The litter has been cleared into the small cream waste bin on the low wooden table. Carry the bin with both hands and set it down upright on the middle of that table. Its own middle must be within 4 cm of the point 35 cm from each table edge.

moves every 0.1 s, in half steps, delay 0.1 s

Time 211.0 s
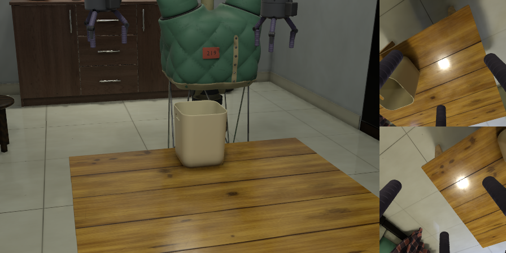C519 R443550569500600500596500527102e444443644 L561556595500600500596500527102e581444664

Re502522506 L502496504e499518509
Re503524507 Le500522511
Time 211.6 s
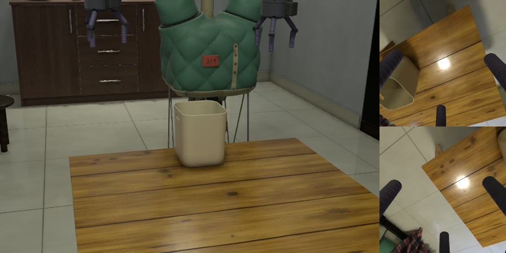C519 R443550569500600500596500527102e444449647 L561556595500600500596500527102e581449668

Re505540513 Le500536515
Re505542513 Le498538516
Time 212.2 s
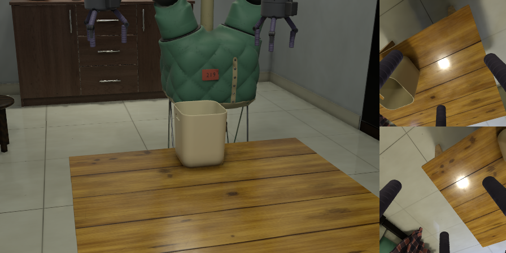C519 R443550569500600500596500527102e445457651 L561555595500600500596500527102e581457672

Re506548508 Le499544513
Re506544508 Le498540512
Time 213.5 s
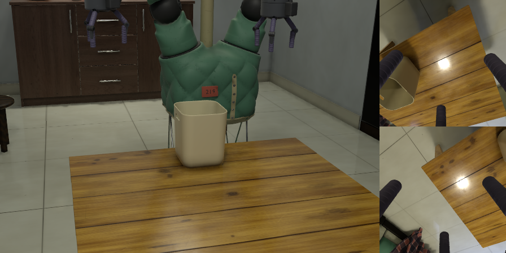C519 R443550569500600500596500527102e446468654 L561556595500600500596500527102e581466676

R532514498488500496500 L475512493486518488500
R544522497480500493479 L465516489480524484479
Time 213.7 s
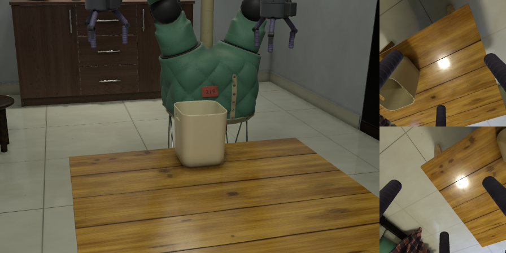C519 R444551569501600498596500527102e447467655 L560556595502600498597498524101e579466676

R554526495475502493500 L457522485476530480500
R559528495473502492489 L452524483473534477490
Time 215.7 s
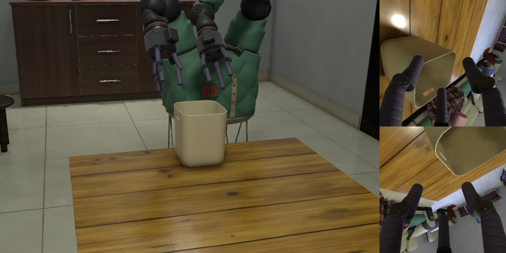C519 R487574562520575437597496525056e456475667 L522576580521562425569436466056e551477673

R519508503 L486504497493510494500
R510504504496500500500
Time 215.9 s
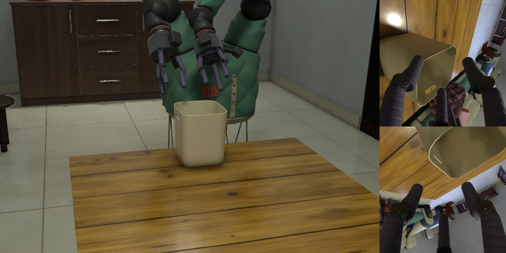C519 R489576562521573434597496526056e457478668 L520576580519560422565433465056e550478673

hold
R502498504
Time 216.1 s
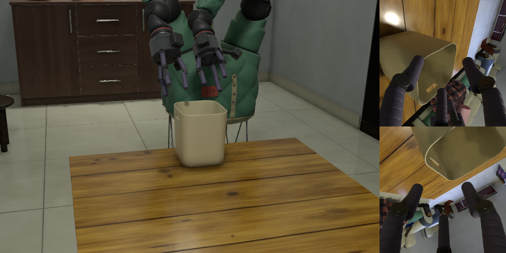C519 R490576562521572434597496526056e458479669 L519577579519559421564432465056e550478672

hold
hold
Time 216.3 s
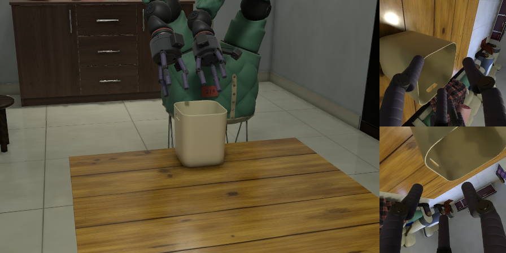C519 R490576562521572433597496526056e458479670 L519577579518559421564432465056e550478672

hold
L502496504
R502494504 L504494505
R502494506
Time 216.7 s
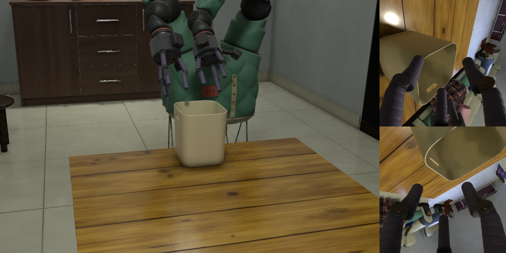C519 R490576562521572433597496526056e458479670 L519577579519559421564432465056e550478673

L503494503
hold
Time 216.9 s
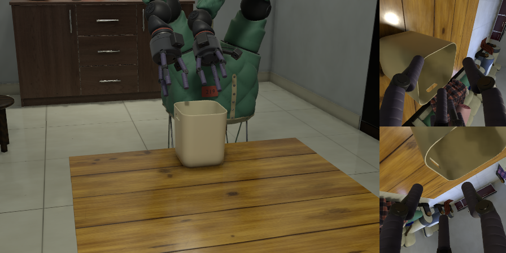C519 R490576562521572433597496526056e458479670 L519576580518559421564432465056e550478673

hold
R504506494500498500491 L504504494500500500491
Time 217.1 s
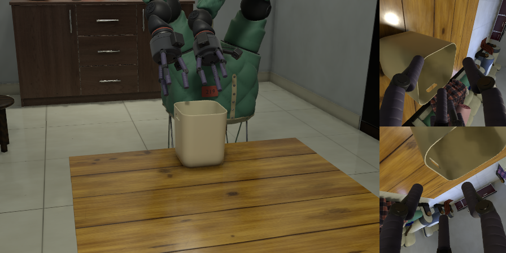C519 R490576563521572433597496526056e458479670 L519576580519559421564432465056e550478673

R509516485500498500482 L506516484500498500482
R515540468 L512538467
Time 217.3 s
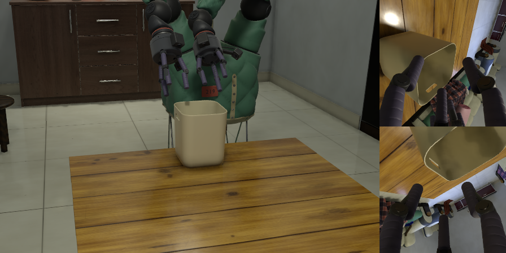C519 R491577562521572434596496526056e458480669 L520577579519559421564432465056e550479672

R520560455500498500500 L517556454
R520572450 L519568447
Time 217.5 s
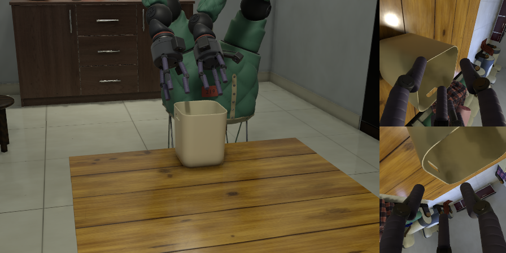C519 R492581558521572434596496527038e459484665 L521581575519559422565432465038e550483669

R519574453 L517570447
R515558463 L512558460
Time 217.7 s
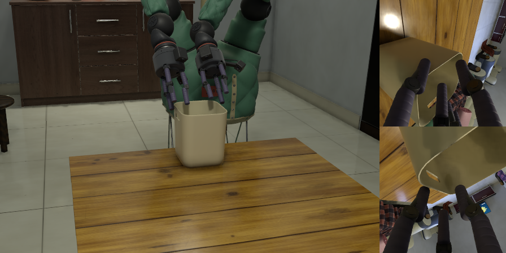C519 R494588554522572434596496527038e461489660 L522588570519559422565432465038e550488665

R511542476 L508540473498500501500
L505520487
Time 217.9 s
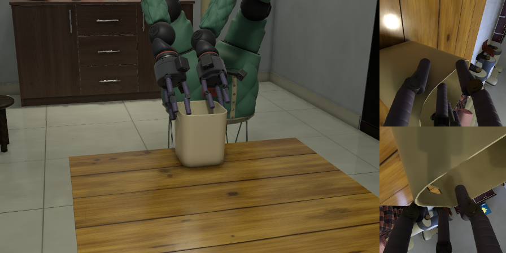C519 R495592551522572434596496527038e462493657 L523592568519559422565432465038e549492662

R503508497 L504506494
L502500499
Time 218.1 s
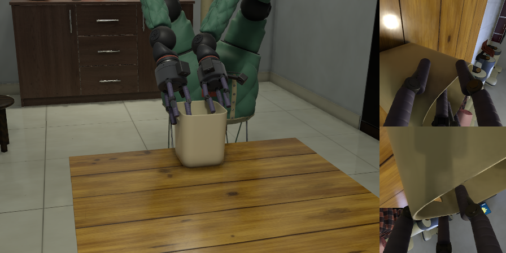C519 R495594551522572434596496527038e462495657 L523593567519559421565432465038e549493661

R501498502500500500468 L501498502500500500469
L501498502
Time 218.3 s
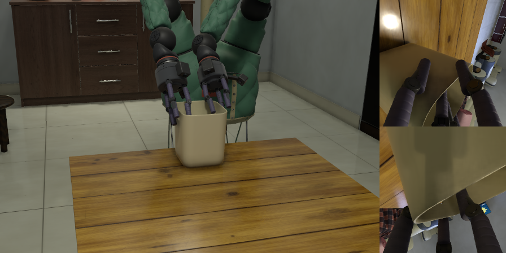C519 R495594551522572434596496527038e462495657 L523593567519559421565432465038e549493661

hold
hold
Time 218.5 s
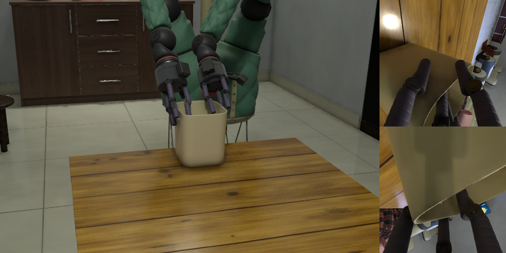C519 R495594551522572434596496527029e462495657 L523593567519559421565432465024e549493661

hold
hold
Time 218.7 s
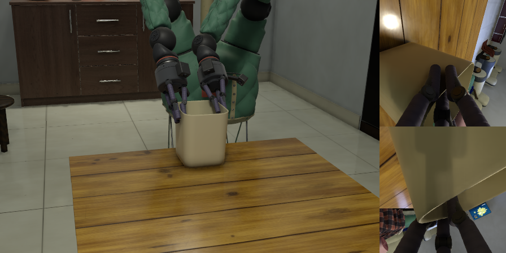C519 R495594551522572434596496527008e462495657 L523593567520559421565432465008e549493661

R503492501 L501494502
R502484499 L501486502500500500497
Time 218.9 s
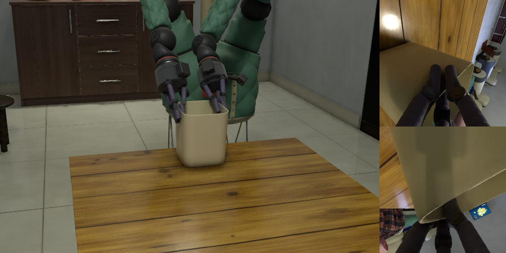C519 R495594551522572434596496527008e462495657 L523593567520559421565432465008e549493661

R502474499 L500476500
R505458491 L504460494
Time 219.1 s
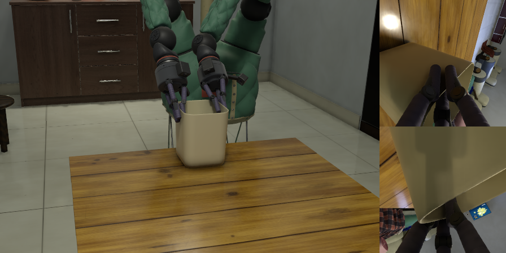C519 R495593550522572434596496527008e462494656 L523592566520559421565432466008e550493661

R506448484 L507448486
R509452479 L509452479
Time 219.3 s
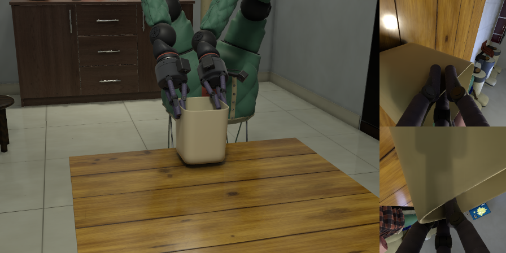C519 R495589549522572434596496527008e462491656 L524588565520559421565432466007e550491662

R509464479 L509464479
R506478484 L505480487
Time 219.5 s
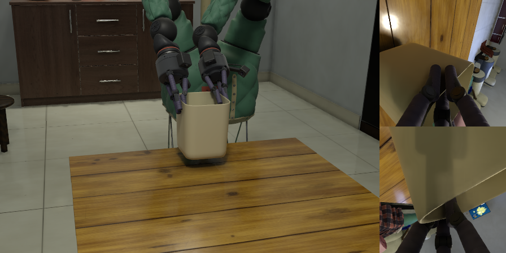C519 R496586547522572434596496527008e462488654 L524585563520559422565432466007e551489662

L504488494
hold
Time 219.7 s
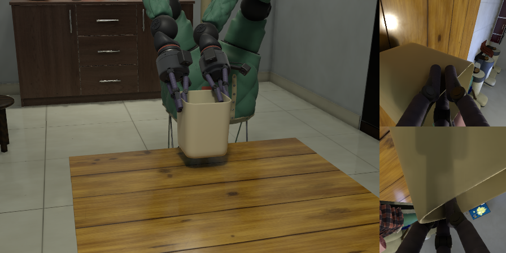C519 R496585546522572434596496527008e462488653 L525584562520559422565432465007e551489662

hold
hold
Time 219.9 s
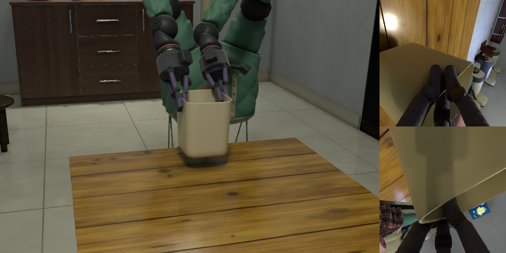C519 R496585546522572434596496527008e462487653 L525584562520559422565432466007e551489662

hold
R506494489 L504496490
R511492474 L511494474
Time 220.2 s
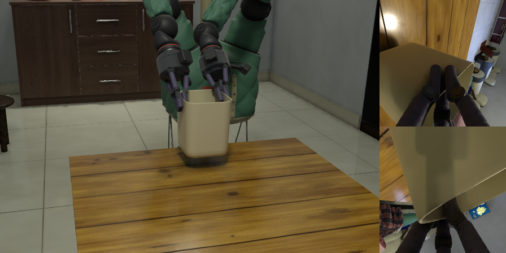C519 R496585546522572434596496527008e462487652 L525584562520559422565432466007e551489662

R520490444 L520492444
R529490419 L529492419
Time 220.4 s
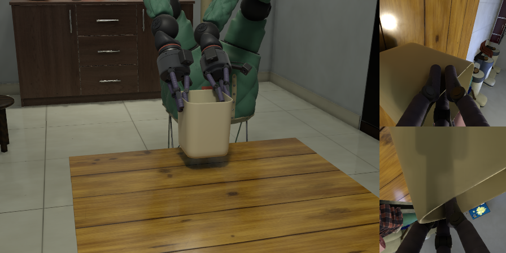C519 R497584542522572434596496527008e462487649 L526584558520559422565432466007e552490661

R535490398 L535492398
R539490391 L539492391
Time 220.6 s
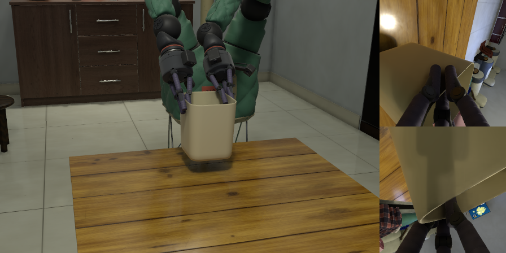C519 R500584534522572434596496527008e464488642 L528583550520559422565432466007e553494657

R540492383e537544408 L541494385
R543494374e547570415 L543496376
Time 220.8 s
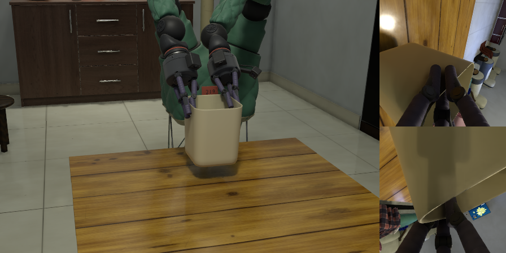C519 R503584525522573435596496527008e467490634 L532583541520559422565432465007e554498654

R544502371 L544504373
R543512374 L543516376
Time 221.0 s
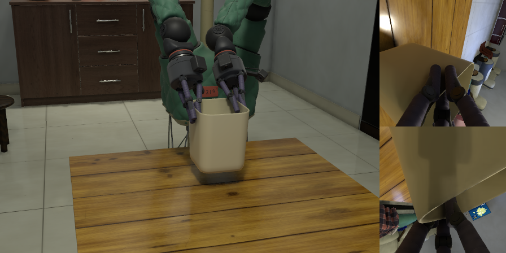C519 R506584515522573435596496527008e471496628 L535584531520559422565432465007e554505649

R538524389 L539528391
R531534413 L532538415
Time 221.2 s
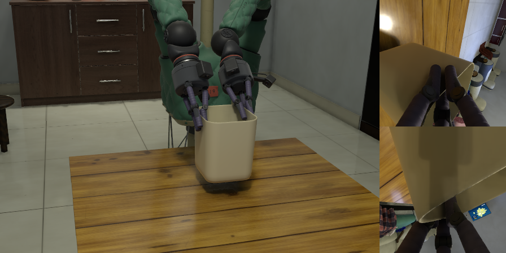C519 R510587505522573435596496527008e475506622 L538586521520559422565432465007e553515645

R521538441 L522542443
R513534469 L514536470
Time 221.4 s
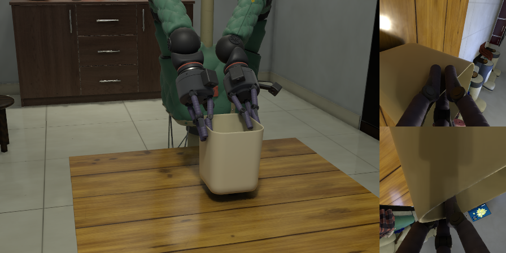C519 R512590499522573435596496528008e479515619 L540590515520559422565433465007e552525642

R507524486 L506526489
hold
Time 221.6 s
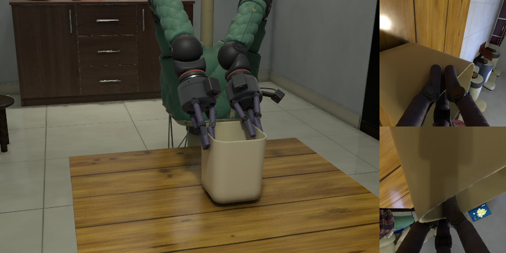C519 R512593497522573435596496527008e480520618 L541592513520559422565432465007e551530642

hold
R502498504497500499500
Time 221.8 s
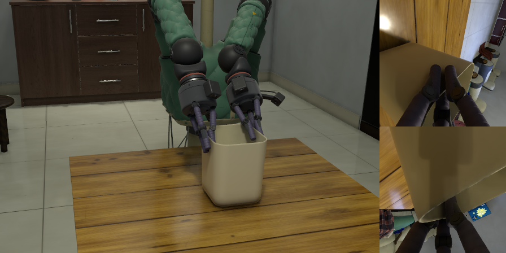C519 R512594497522572435596496527008e481521618 L541593512520559421565432466007e551531642

hold
L500498506
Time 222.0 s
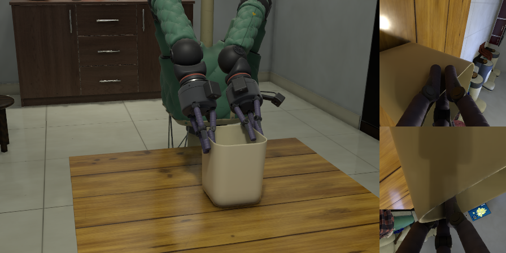C519 R512594496522572434596496527008e481521618 L541593512520558421565432466007e551531642

hold
R502496504500500500520 L500498506500500500521
hold
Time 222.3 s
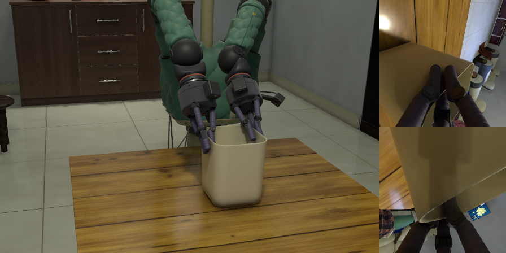C519 R512594497522572434596496527008e481520618 L541593512520558421565432466007e551531642

hold
hold
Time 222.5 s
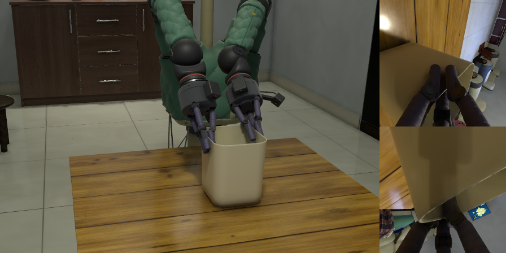C519 R512594497522572434596496527008e481521618 L541594513520559421565432466021e551532642

hold
hold
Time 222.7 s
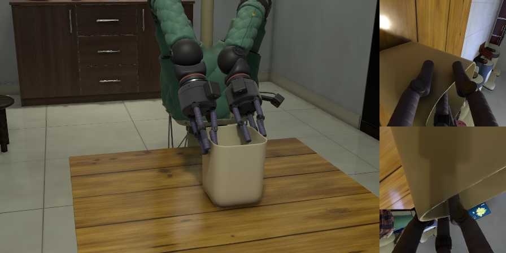C519 R512594496522572434596496527028e481521618 L541594513520559421565432466028e551532642

R502496504500500500505 L504494505500500500505
R500486506 L501486508
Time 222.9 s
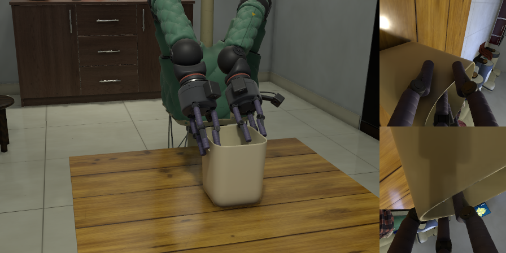C519 R512594497522572434596496527033e481521618 L541594512520559421565432466033e551531642

R498472512498500501508 L501472513500500500508
R494444522 L497444523
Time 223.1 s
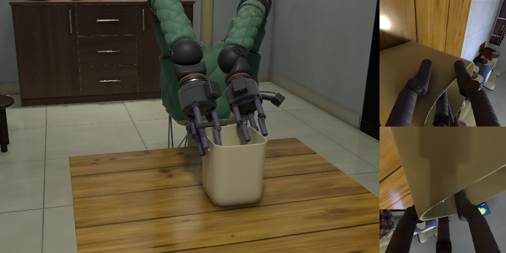C519 R512593497522572434596496527040e480519618 L541592513520559421565432465040e551530642

R492416532500500500514 L495416535500500500514
R487392540 L493392546
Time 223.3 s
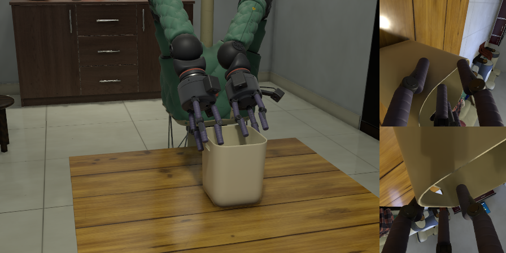C519 R512587499522572434596496527049e479513620 L540587515520558421565432466049e552523643

R481382549500500500525 L495380554500500500525
R469386554 L502386566
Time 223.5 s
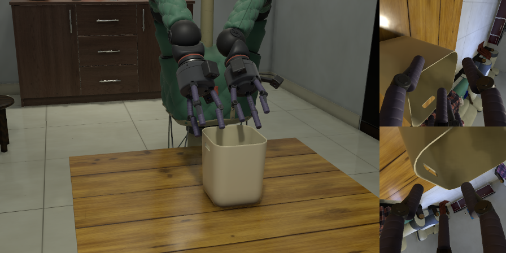C519 R510578502522572434596496527062e476504623 L539578518520558421565432466062e554512645

R456398560500500500540 L510398576501500502540
R455422553 L515422572
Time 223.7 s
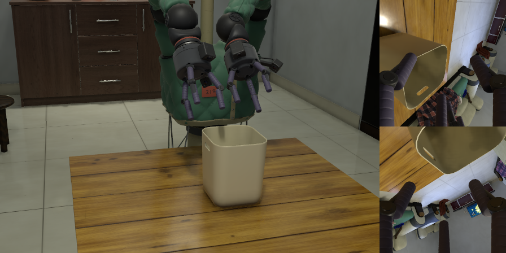C519 R507570507522571433596496527081e473495627 L540569524520558421565432466081e556501649

R461446542 L516446558
R477470527 L511470537
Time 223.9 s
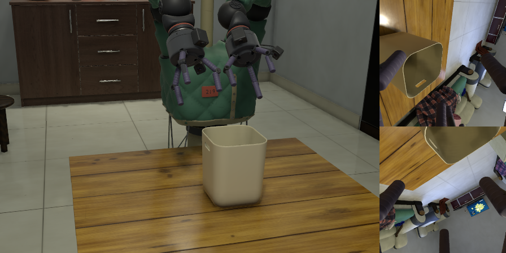C519 R504565510522571433596496527102e469489630 L541564529519558421565432466102e559494653

R486484514
L504492509
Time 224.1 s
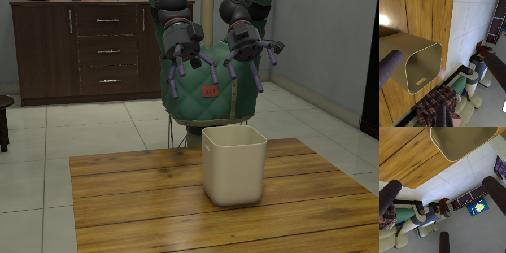C519 R502563512522572434596496527101e468488632 L542563531519559421565432466102e559492654

hold
hold
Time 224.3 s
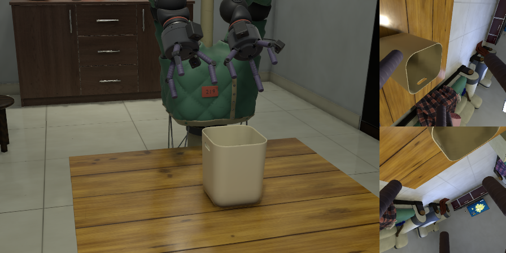C519 R502563512522572434596496527101e468487632 L542563531519559421565432465102e560491654

hold
hold
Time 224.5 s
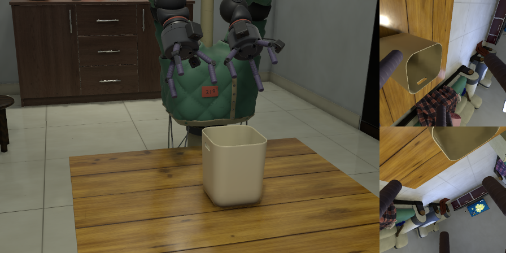C519 R502563512522572434596496527101e468487632 L542562531519559421565432465102e560491654

hold
R503494501
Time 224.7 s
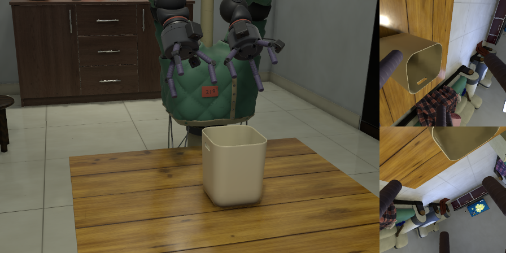C519 R502563512522572434596496527101e468487632 L542562531519559421565432465102e560491654

hold
hold
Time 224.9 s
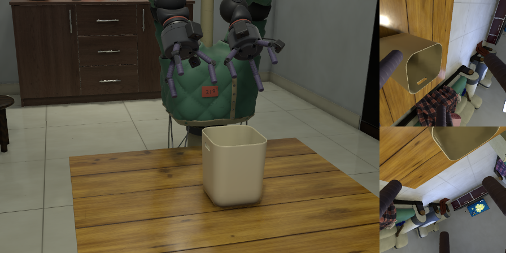C519 R502563512522572434596496527101e468487632 L542562531519559421565432465102e560491654

hold
hold
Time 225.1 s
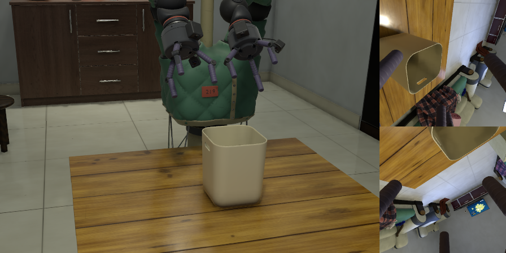C519 R502563512522572434596496527101e468487632 L542562531519559421565432465102e560491654

done
